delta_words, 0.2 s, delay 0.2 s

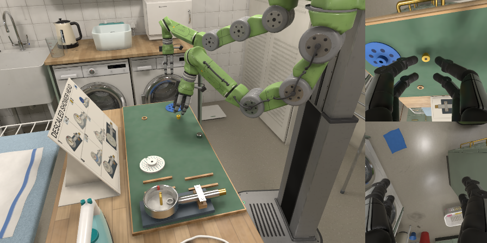R -97 568 1554, 0 100 0, 3 0 -100, 126, tips 18 -74 147, 18 74 147, -18 74 147, -18 -74 147. L -31 587 1064, -30 95 -3, 8 0 -100, 29, tips 18 23 147, 18 -23 146, -18 -22 147, -18 22 147. Base. Camera 653, -1 53 85, 100 2 0

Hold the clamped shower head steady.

R right 0 L right 6 up 1 away 1 tipaway 2 tipright 28 open 1t500500500i500500500m500500500r500499500 B500500500
